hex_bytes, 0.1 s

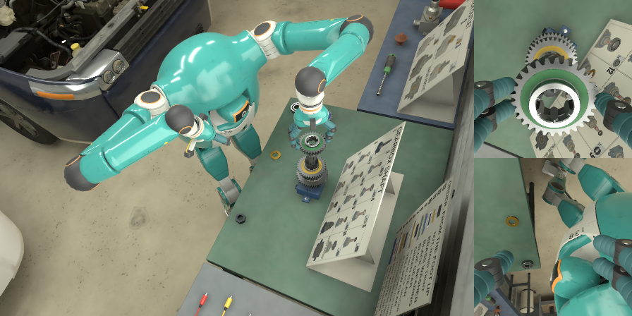R -234 835 692, 13 89 43, -90 -8 44, 72, tips 0 -45 146, 12 44 147, -12 45 146. L 59 851 651, 0 100 0, 100 0 3, 72, tips 0 47 146, 12 -41 147, -12 -42 147. Base. Camera 1907, -15 80 58, 98 19 0

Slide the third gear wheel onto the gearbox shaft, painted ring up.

8008008008008008006C78008008008008008008008008008017F788B8008008008D3800800800800800800800800800800800800
